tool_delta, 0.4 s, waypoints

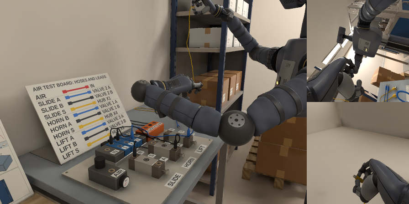R 198 -179 1273, -95 30 -6, -26 -90 -35, 0, tips 18 35 106, 19 55 107, 6 45 63, -10 43 56, -22 41 51. L 150 197 837, 53 52 67, -76 64 10, 12, tips 18 -28 107, 17 -67 108, 6 -44 74, -10 -41 66, -21 -39 59. Base. Camera 1251, 0 25 97, 100 0 0

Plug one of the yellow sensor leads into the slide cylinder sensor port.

R500500500t503518491i504481485m500500500r500500500l501500500 Lt500500500i500500501m500500500r500500500l500500499 B500500500
